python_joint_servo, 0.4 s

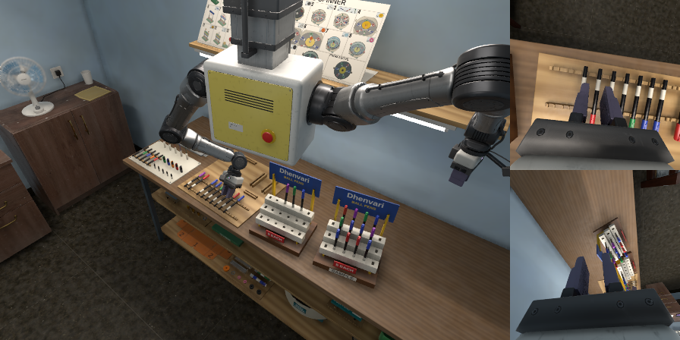R joints 38 137 -77 128 107 -48 -82, 130 -591 533, 0 0 -100, -94 33 0, 24. L joints 5 43 -68 99 46 -84 42, 128 255 94, -51 11 -85, 21 98 -1, 21. Torso joints 655. Base. Camera -807 -414 1171, 68 37 -63, 48 -88 -1
right.servo_j([0.655, 2.386, -1.352, 2.227, 1.865, -0.838, -1.434])
right.gripper.move(0.024)
left.servo_j([0.088, 0.755, -1.185, 1.727, 0.811, -1.458, 0.731])
left.gripper.move(0.021)
torso.move(0.655)
base.move(0.000, 0.000, 0.000)

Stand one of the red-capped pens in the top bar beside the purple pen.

left.servo_j([0.105, 0.711, -1.187, 1.586, 0.855, -1.449, 0.653])
